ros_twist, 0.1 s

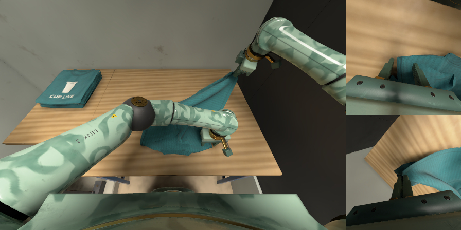R 627 -303 227, 38 0 -92, -86 36 -36, 3. L 356 -177 15, 0 1 -100, 0 100 1, 49. Base. Head 0 55. Camera 145 0 565, 57 0 -82, 0 -100 0

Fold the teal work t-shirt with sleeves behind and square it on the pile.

right_twist: {linear: {x: 0.000, y: 0.000, z: 0.000}, angular: {x: 0.00, y: 0.00, z: 0.00}}
right_gripper: {position: 0.000}
left_twist: {linear: {x: 0.000, y: 0.000, z: 0.000}, angular: {x: 0.00, y: 0.00, z: 0.00}}
left_gripper: {position: 0.015}
cmd_vel: {linear: {x: 0.000, y: 0.000}, angular: {z: 0.00}}
head: {pan: 0.00, tilt: 0.00}
